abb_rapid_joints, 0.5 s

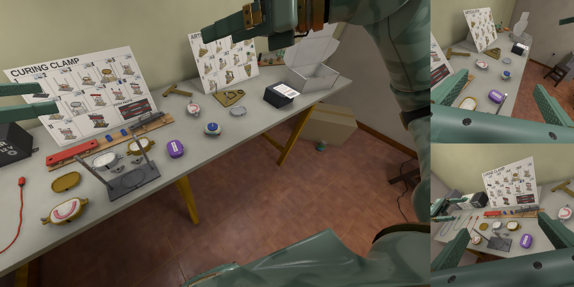R joints 76 59 -32 131 -117 75 17, 460 -153 423, 62 68 -38, 64 -73 -26, 107. L joints 48 61 -19 117 -91 62 -37, 498 205 344, 47 -83 -30, -86 -51 5, 103. Torso joints 335. Base. Camera 141 -25 518, 62 -21 -76, -32 -95 0
T_ROB_R: MoveAbsJ [75.7,59.3,-32.3,130.6,-117.2,74.5,17.3], vmax, fine, tool0;
T_ROB_R: g_MoveTo 107.0;
T_ROB_L: MoveAbsJ [47.6,61.3,-19.2,116.9,-90.7,61.8,-36.8], vmax, fine, tool0;
T_ROB_L: g_MoveTo 103.0;
Set_torso [335.1];
Set_base [0.0,0.0,0.0];

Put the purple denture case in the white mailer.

T_ROB_R: MoveAbsJ [61.8,71.9,-35.3,137.2,-122.9,70.6,16.7], vmax, fine, tool0;
T_ROB_R: g_MoveTo 104.0;
T_ROB_L: MoveAbsJ [63.9,50.1,-41.6,127.8,-140.5,72.5,10.4], vmax, fine, tool0;
T_ROB_L: g_MoveTo 99.0;
